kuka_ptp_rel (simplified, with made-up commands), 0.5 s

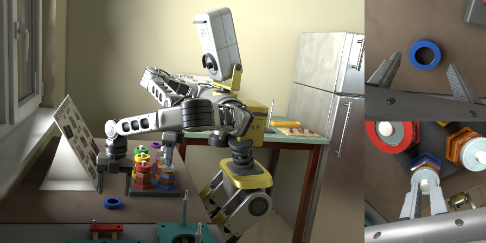R joints 106 -15 -96 94 -76 79 -57, 261 151 120, 1 0 -100, -28 -96 0, 14. L joints 109 51 -124 101 -81 70 129, 448 262 54, 0 0 -100, -99 11 0, 74. Torso joints 300. Base. Camera 438 1290 544, -18 -96 -23, -98 16 10

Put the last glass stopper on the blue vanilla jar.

R: PTP_REL {A1 0.06, A2 -0.15, A3 -0.02, A4 -0.11, A5 0.08, A6 0.21, A7 -0.03}
R: GRIP(27.8)
